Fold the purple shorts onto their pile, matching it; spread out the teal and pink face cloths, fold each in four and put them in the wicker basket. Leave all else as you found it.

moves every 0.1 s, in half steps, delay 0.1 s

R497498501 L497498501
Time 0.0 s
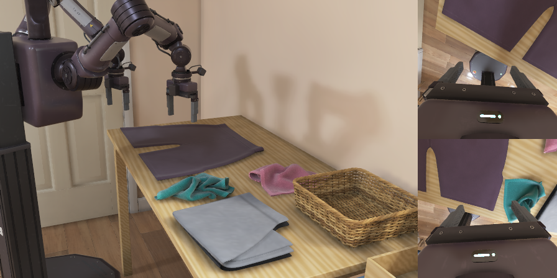C519 R478606617500600500571500429110e449515550 L407615688500600500571500429110e345497697

E490497
E465490
E432481
R496498498 E403473
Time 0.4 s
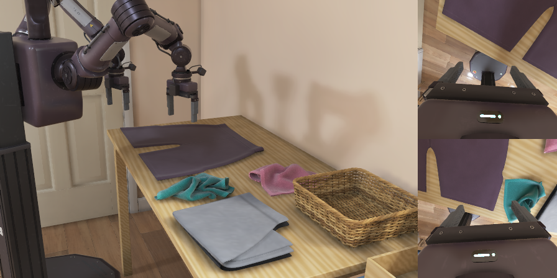C519 R478606617500600500571500429110e449515550 L407615688500600500571500429110e345497697

L496500498 E387468
E388469
E407474
E441484
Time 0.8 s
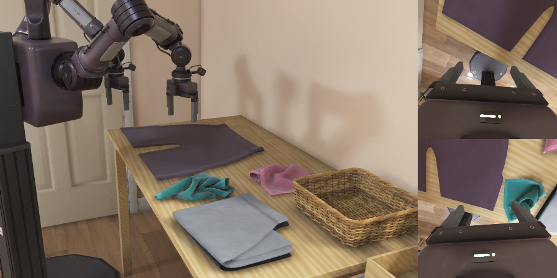C519 R478606617500600500571500429110e449515550 L407615688499600500571500429110e345497697

hold
hold
hold
hold
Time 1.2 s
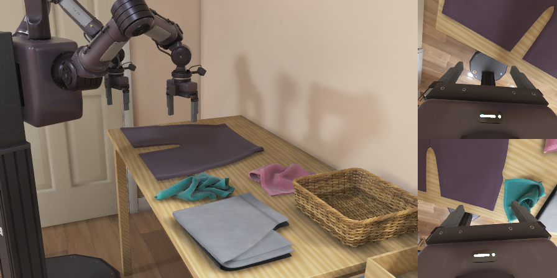C519 R478606617500600500571500429110e449515550 L407615688499600500571500429110e345497697

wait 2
L498498500
R498492500e503492504 L498492500e504494501
R498478500e503480504 L498480500e504482501
R496464501e503466504 L498466500e502468500
R496454499e501458504 L496454499e500460498
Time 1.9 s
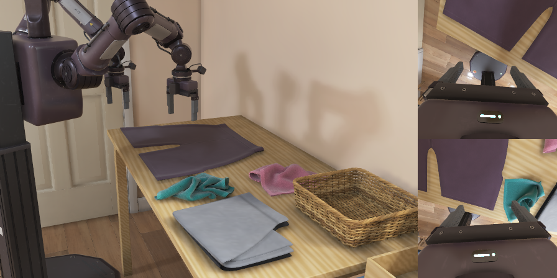C519 R478603617500600500571500429110e449513550 L407613688499600500571500429110e345495698

R496448499e498454502 L496448499e496456499
R498450498e499456504 L496450501e498458500
R498456500e501458504 L498456500e502460500
R498460500e503460504 L498462500e504462501
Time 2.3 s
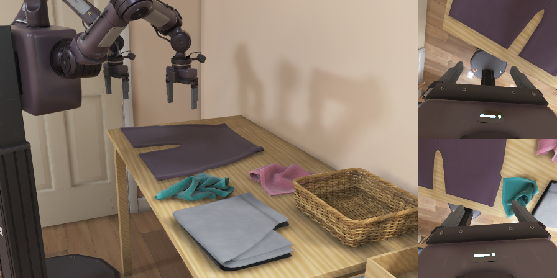C519 R478593617500600500571500429110e448503550 L407602688499600500571500429110e344486697

R498462500e503460504 L498464500e506462501
R496460501e503460504 L498460500e504462501
R496458499e503460504 L498460498e504462501
R496458499e503460504 L496458499e502462500
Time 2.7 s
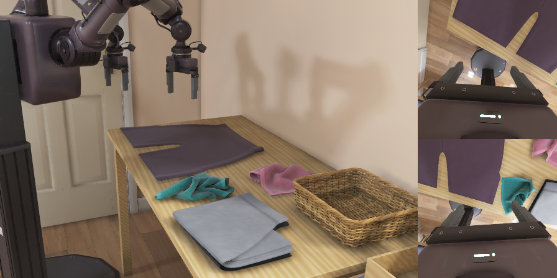C519 R478585617500600500571500429110e448495550 L407595688499600500571500429110e344477697

R496460499e503460504 L496460501e504462499
R496468501e507462505 L498470500e511464502
R498484500e507474505 L498486500e513478504
L496496501
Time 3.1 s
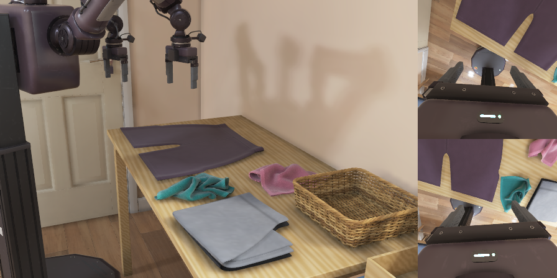C519 R478576617500600500571500429110e448486550 L407585688500600500571500429110e345468697

hold
hold
hold
hold
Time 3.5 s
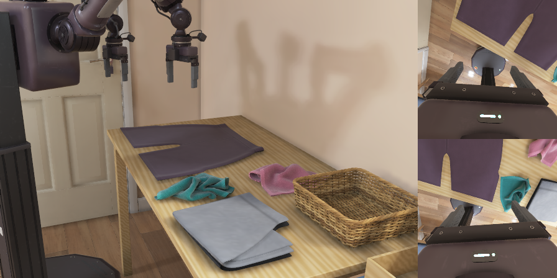C519 R478576617500600500571500429110e448485550 L407585688499600500571500429110e345467698

B503497504
B512491514
B524483527
B534475539
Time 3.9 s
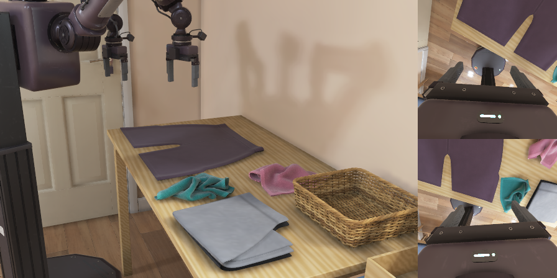C519 R479575619500600500572500431110e452485552 L407585689500600500572500430110e347467698

B541470547
B545467551
B545467551
B542470547
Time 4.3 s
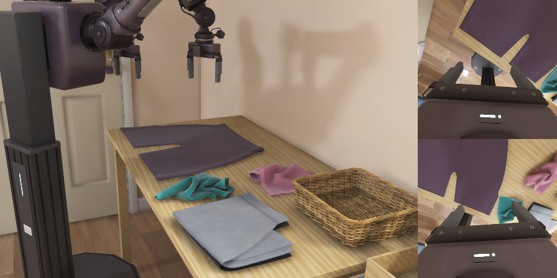C519 R500576641500600500581500441110e481485571 L419585700499600500581500441110e356467700

B535476540
B525482529
B513490517
hold
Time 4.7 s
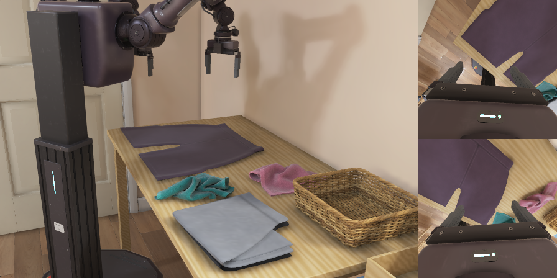C519 R514576664499600499587500451110e504485591 L427585712499600499587500451110e364467704

hold
hold
hold
hold
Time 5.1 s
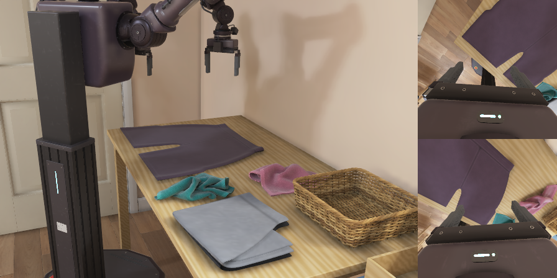C519 R513575664500600500588500452110e505485592 L425585712500600500588500452110e364467704

hold
hold
hold
hold
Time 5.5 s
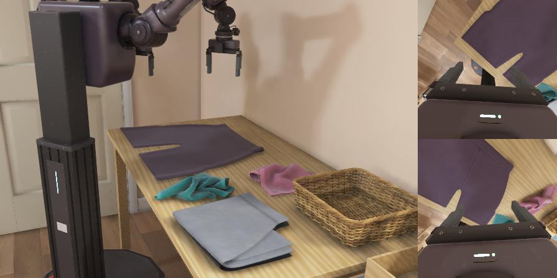C519 R515576665500600500588500452110e505485593 L427585713499600500588500452110e365467704

hold
E506500
E527503
E559507
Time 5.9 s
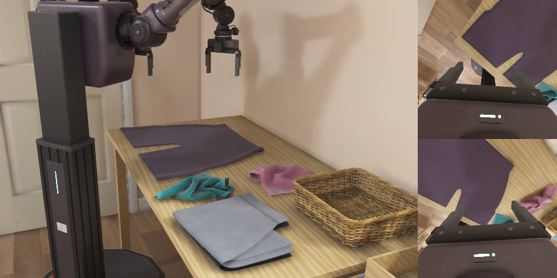C519 R514576664500600500588500452110e505485592 L426585712500600500588500452110e364467704

E592511
E617514
E627515
E621514
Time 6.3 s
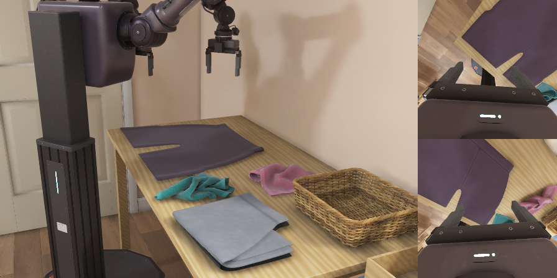C519 R515576665500600500588500452110e505485592 L427585712499600500588500452110e364467704

E599511
E565507
hold
hold
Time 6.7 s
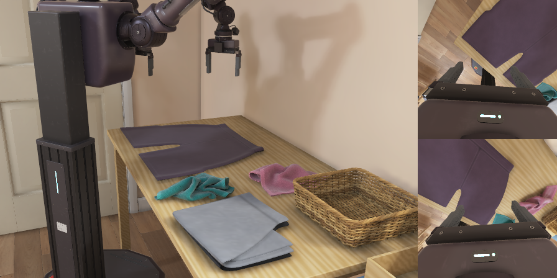C519 R515576665500600500588500452110e505485592 L427585713500600500588500452110e364467704

hold
hold
hold
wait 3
L499500496
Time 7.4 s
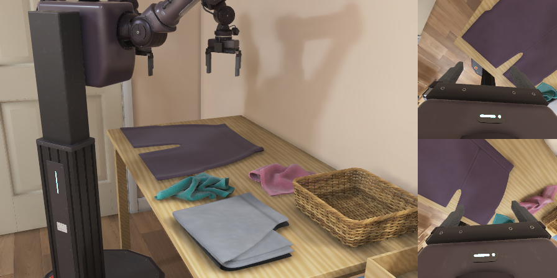C519 R514576665500600500588500452110e505485592 L427585713499600500588500452110e364467704

L502504492497498499500
L504506488494498499500
L507506486493498497500
L509508482491496497500e503516522
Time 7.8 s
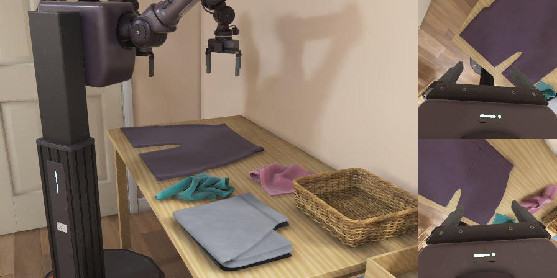C519 R515576665500600500588500452110e505485592 L428586711500600497588499453110e365468705

L511510478491494497500e503520529
L512510475489492498500e506522530
L516512470486492497500e507524532
L518512466485492496500e506528534
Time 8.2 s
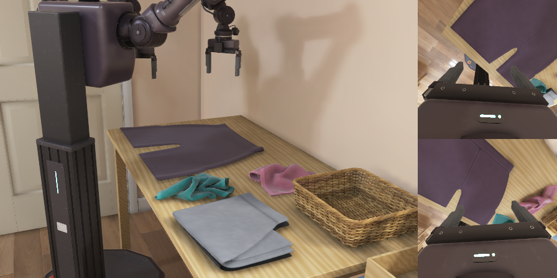C519 R514576665500600500588500452110e505485592 L431588706502599489591493458110e366472711

L520512462482490495500e506532537
L522512461481488496500e505536540
L524512460478486496500e506542542
L524510457478484496500e505546543
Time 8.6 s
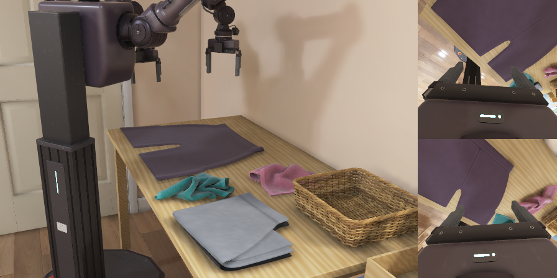C519 R515576665500600500588500452110e505485592 L436591697506597476593486467110e367478718

L526508456476484497500e502552542
L526506456474482498500e502558542
L527504458473480499500e500564543
L528504459470478499500e498566540
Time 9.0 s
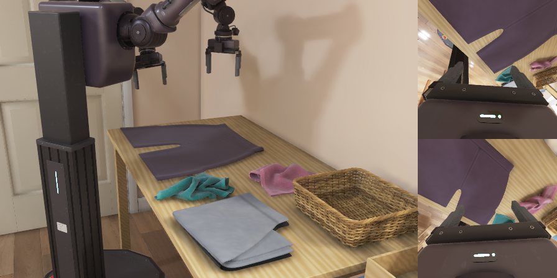C519 R514576665500600500588500452110e505485592 L442593689511591461596480481110e367489728

L527502462468474500500e494570538
L529500464468474502500e493574536
L530500470466472504500e492580532
L529500475465470505500e487584528
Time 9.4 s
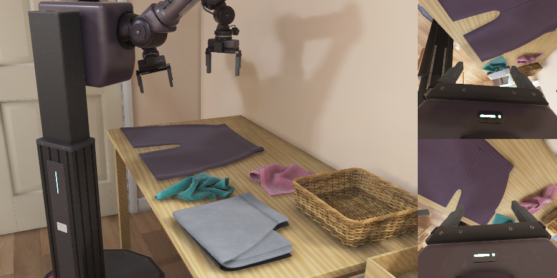C519 R514576665500600500588500452110e505485592 L450594680521578441598480508110e366505736

L528500481464468507500e482586524
L525502488463466510500e479586519
L524506493462466511500e477590516
L523510501460464513500e474590508
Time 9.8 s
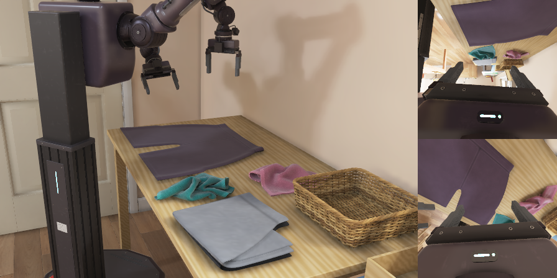C519 R514576665500600500588500452110e505485592 L457595676532562428593493536110e362523741

L518516509460462515500e470592501
L513522515460462520500e467592494
L509530520460462523500e462590487
L504538527458462524500e460586481
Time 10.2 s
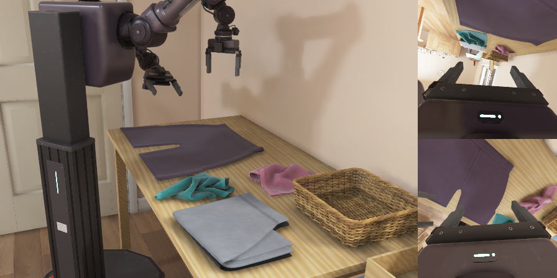C519 R514576665500600500588500452110e505485592 L461599679547544423578520559110e355543742

L496546529458462524500e456580474
L490554531459462525500e453576469
L484564533460460530500e451572463
L484566533459456532500e448566458
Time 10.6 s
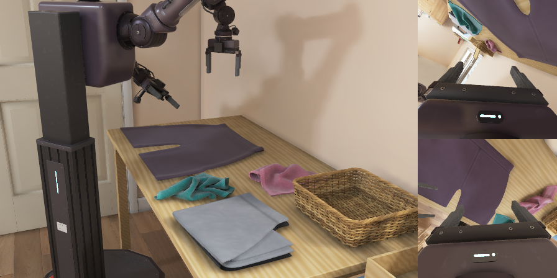C519 R514576665500600500588500452110e505485592 L460610686561531427551554567110e345561736

L488566535458448534500e445558455
L499558537457438536500e447552451
L511540545455428538500e452546450
L522518553455420533500e460538455
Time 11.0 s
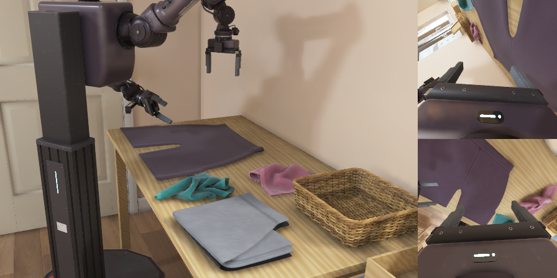C519 R514576665500600500588500452110e505485592 L459623693578529444512581558110e333575726

L522498558457420526500e469530461
L519482557462424519500e481526465
L513476551463430513500e489528466
L505474547466436511500e496530466
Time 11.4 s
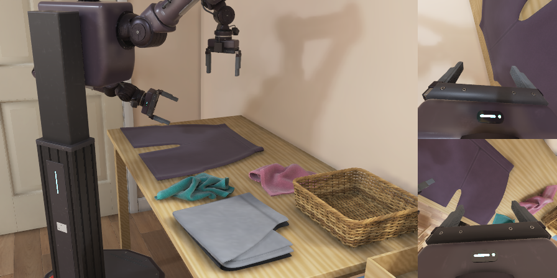C519 R514576665500600500588500452110e505485592 L464624707593536490465592516110e326582717

L498474543473440511500e504530466
L493476539476444511500e510532464
L489478537479450512500e516536460
L484478540482454512500e520538455
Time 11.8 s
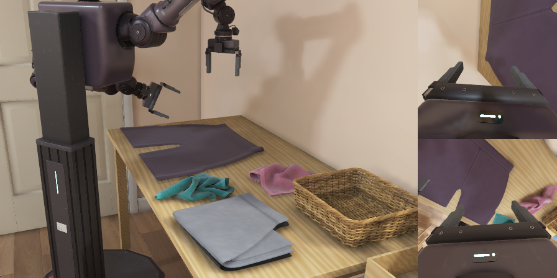C519 R514576665500600500588500452110e505485592 L464619717586546522459588478110e325588709

L477478545483454514500e525538452
L469480550483454514500e528538449
L459484557480454513500e532536447
L446490563475450512500e534534443
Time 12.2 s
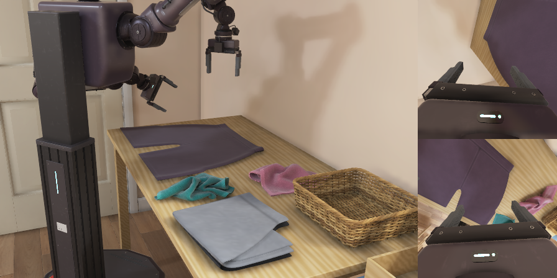C519 R515576665500600500588500452110e505485593 L458615727569559542462579452110e330596699

L435498561469448511500e536530442
L427508552467450508500e533524446
L423516543466452506500e530518451
L422522531466454506500
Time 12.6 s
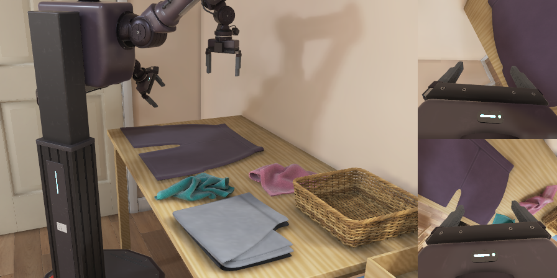C519 R515576665500600500588500452110e505485593 L444615740546574548481561423110e337603685

L423526518465458505500
L425530507465462505500
L430532497465466505500
L436530491467468505500
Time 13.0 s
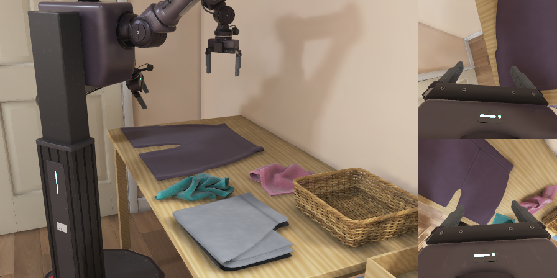C519 R514576665500600500588500452110e505485593 L427622743530588537506537407110e343606674

L441528484469472504500
L446524481472476502500
L454522478475478502500
L462518480478482503500
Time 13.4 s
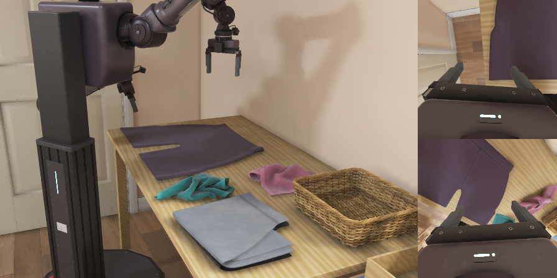C519 R514576665500600500588500452110e505485593 L415628740522595521525515404110e347606665

L468516481481486501500e508500490
L474512484486488500500e504500492
L481508486488492501500
L487504492493494500500
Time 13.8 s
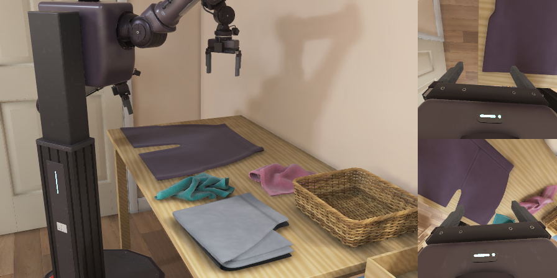C519 R514576665500600500588500452110e505485593 L409631736520598510535502406110e348606662

L492502496
hold
hold
hold
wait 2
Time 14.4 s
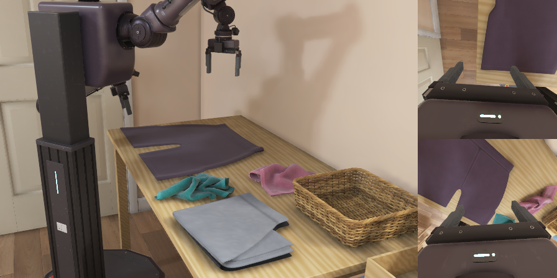C519 R514576665500600500588500452110e505485593 L408632735519598508537500407110e349606661

L497498499
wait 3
R497500499
R498502504503496501500
R498506508506492501500
R501512512508490502500
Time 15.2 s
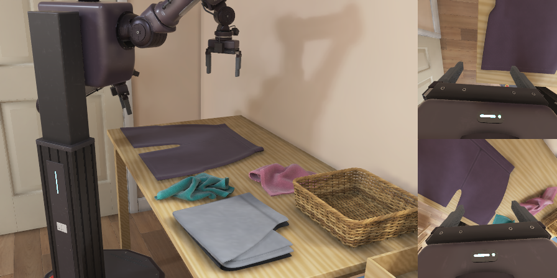C519 R515576665499600501589501454110e506485593 L408632735519598508537500407110e349606661

R501518516511488502500e518524495
R500522522513484501500e522532493
R501526526517480500500e522538490
R502528532520478501500e523544487
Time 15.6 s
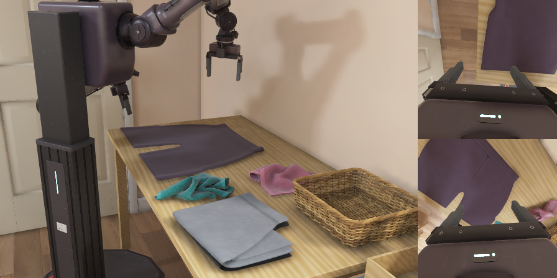C519 R515581670497599510593506465110e509490591 L408632735519598508537500407110e349606661

R500530536523476499500e524550489
R498534540525476498500e524558486
R499534544527476496500e524564486
R498536547530476494500e522572485
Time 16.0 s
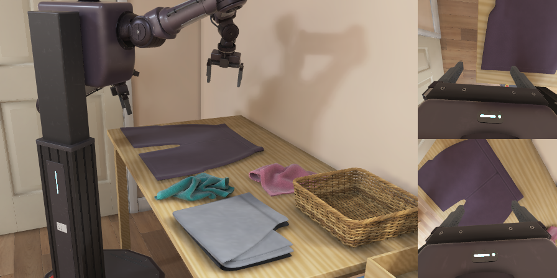C519 R516589678494596527598510484110e514501588 L408632735519598508537500407110e349606661

R496536551532478493500e519578485
R494536552532478490500e515588487
R493538553533480488500e510590483
R493538553533484485500e504594488
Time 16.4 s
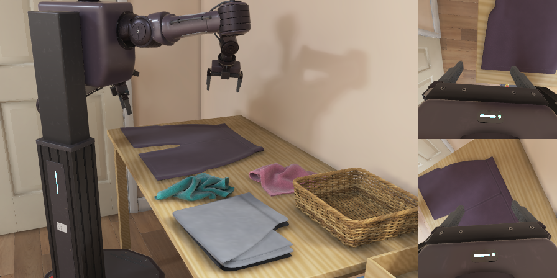C519 R516597690493588548600506504110e518519584 L408632735519598508537500407110e349606661

R492536552530488484500e498600489
R489536548529492483500e490600492
R489538544525496480500e481606493
R488538539521498478500e474604498
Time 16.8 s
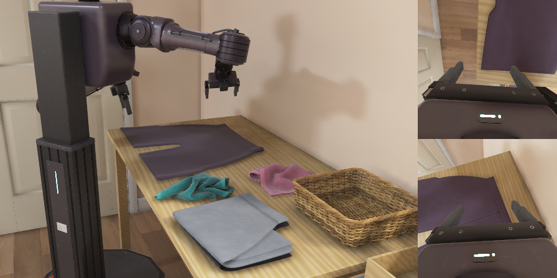C519 R514606702499575566599491512110e518540582 L408632735519598508537500407110e349606661

R484538537517502479500e468602502
R482540531513506479500e459602504
R483538528510508479500e450600508
R484540523505512482500e445594511
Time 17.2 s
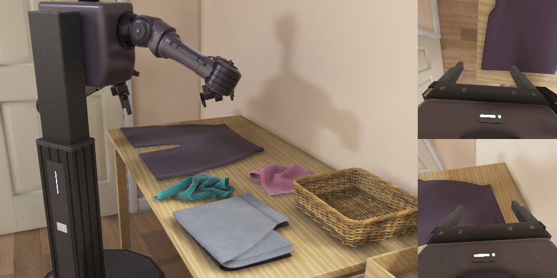C519 R511615710512566574596475508110e511563582 L408632735519598508537500407110e349606661

R482540517499518484500e439588517
R493532514495528489500e436582524
R501524509492540496500e438576533
R503518498491550504500e442566539 L497500499
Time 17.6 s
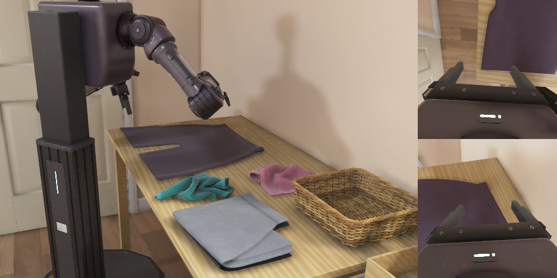C519 R510623714531566569593465491110e497582585 L408631735519598508537500407110e349606661

R503514486489554512500e449554542
R493512478487552521500e455544545
R476516472485550527500e459538547
R458518470484544530500e462532547
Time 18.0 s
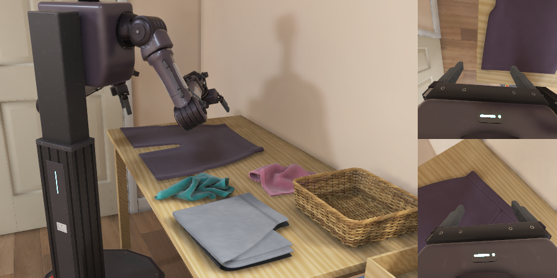C519 R510627711545574550588472462110e485595594 L408632735519598508537500407110e348606661

R443518473482536531500e464526546
R450506473486536533500e468520541
R485482471496544529500e471514532
R514470467500550524500e476512521
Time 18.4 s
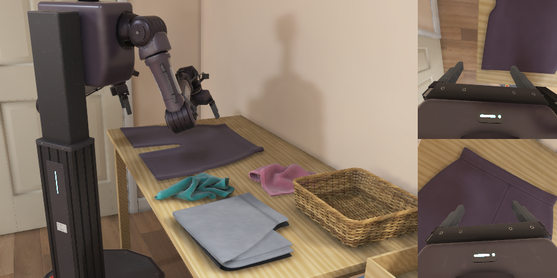C519 R499630705535590526575489435110e477601603 L408632735520598508537500407110e348606661

R521470464499548520500e479510519
R518476466500542517500e482508517
R513480469497534514500e486506515
R508484476498528511500e489504512
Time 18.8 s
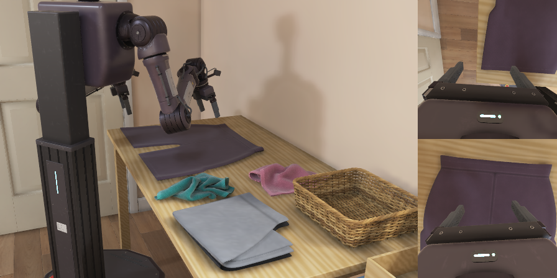C519 R503624697528595514550499413110e472603607 L408632735519598508537500407110e349606661

R504488481498522508500e492504510
R504492485499514506500e495502506
R502494492e498502504
R499498496500502500500e499500503
